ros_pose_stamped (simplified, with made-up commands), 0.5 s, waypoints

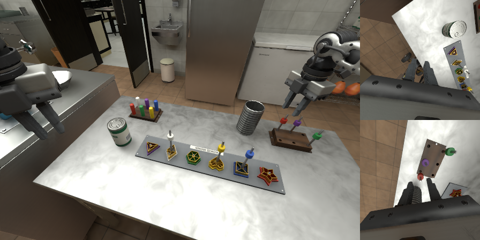R 543 -368 134, 0 0 -100, -95 -30 0, 34. L 315 285 233, 0 0 -100, 59 -81 0, 20. Base. Head 3 43. Camera 123 4 453, 73 4 -68, 5 -100 0
right_pose: {position: {x: 0.5429, y: -0.3681, z: 0.1338}, orientation: {x: 0.807, y: -0.590, z: -0.001, w: 0.000}}
right_gripper: {position: 0.0343}
left_pose: {position: {x: 0.3152, y: 0.2850, z: 0.2328}, orientation: {x: -0.950, y: -0.312, z: 0.000, w: 0.000}}
left_gripper: {position: 0.0200}
base: {forward: 0.0000, left: 0.0000, turn_left: 0.000}
head: {pan: 0.051, tilt: 0.749}

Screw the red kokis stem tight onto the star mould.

right_pose: {position: {x: 0.5411, y: -0.3676, z: 0.0819}, orientation: {x: 0.807, y: -0.591, z: 0.000, w: 0.001}}
